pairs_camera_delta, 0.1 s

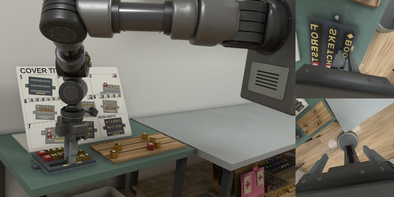R 341 -205 1008, -10 97 21, 92 1 39, 110. L -236 180 949, -10 97 21, 64 22 -73, 20. Camera 430, 10 -97 -21

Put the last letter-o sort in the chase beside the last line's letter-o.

R: position x=+0 y=+0 z=+0 | L: position x=+1 y=+0 z=+0 rotation rx=+0.1 ry=+0.3 rz=-0.2 grip=-20
